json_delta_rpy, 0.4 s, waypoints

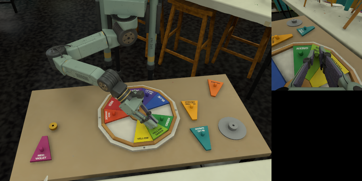R 712 197 57, 29 76 -58, 94 -34 3, 15. Base. Camera 1287 205 830, -69 -9 -72, -14 99 0

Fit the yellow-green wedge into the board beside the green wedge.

{"arm": {"position": {"x": 2.1, "y": 2.9, "z": -5.7}, "rotation": {"roll": -3.5, "pitch": 3.2, "yaw": -0.1}, "grip": 0.06}, "base": {"forward": -0.1, "left": 0.0, "turn_left": 0.0}}
